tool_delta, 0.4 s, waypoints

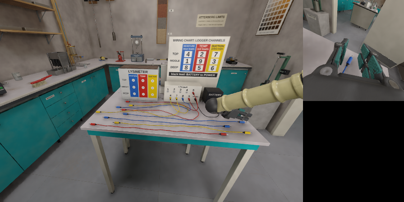R 561 403 581, 93 33 12, 13 -1 -99, 39. Base. Camera 1318, 0 47 88, 100 0 0

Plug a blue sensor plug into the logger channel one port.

R463500512500500500488 B500500500
